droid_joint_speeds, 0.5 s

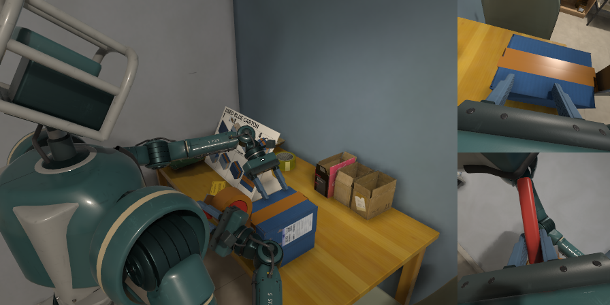R joints -7 38 -19 127 -47 58 -142, 263 -49 273, -10 97 24, 53 -15 83, 23. L joints 68 3 -60 47 -81 77 -72, 551 -82 182, -19 -71 -68, -96 27 0, 70. Torso joints 395. Base. Camera -113 -548 756, 63 62 -46, 67 -73 -7

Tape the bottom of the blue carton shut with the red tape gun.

[-0.02, -0.01, -0.01, -0.02, -0.03, 0.03, -0.07, 1.00, 0.00, 0.00, 0.00, 0.00, 0.00, 0.00, 0.00, 0.36, 0.000, 0.000, 0.000, 0.000]
